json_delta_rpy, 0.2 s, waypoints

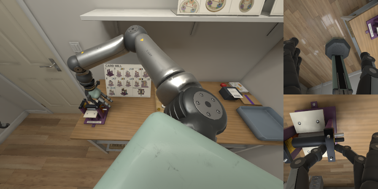R 584 -205 167, 3 2 -100, -83 -55 -4, 15, tips 0 -18 145, 23 89 140, 0 15 147, -23 87 141. L 594 192 373, 0 0 -100, 0 -100 0, 126, tips 0 76 145, 23 -74 147, 0 -74 147, -23 -74 147. Base. Head -54 48. Camera 103 -64 703, 39 -54 -75, -81 -59 0

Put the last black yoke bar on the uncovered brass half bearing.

{"right": {"position": {"x": 0.2, "y": 0.0, "z": -0.3}, "rotation": {"roll": -0.1, "pitch": 0.1, "yaw": 0.1}, "grip": 0.13, "thumb": {"thumb_x": 0.0, "thumb_y": -1.0, "thumb_z": 0.0}, "index": {"index_x": 0.0, "index_y": 0.7, "index_z": -0.5}, "middle": {"middle_x": 0.0, "middle_y": 1.0, "middle_z": 0.0}, "ring": {"ring_x": 0.0, "ring_y": -0.1, "ring_z": 0.1}}, "left": {"position": {"x": 0.4, "y": 0.1, "z": -0.2}}, "base": {"forward": -0.1, "left": 0.0, "turn_left": 0.0}}
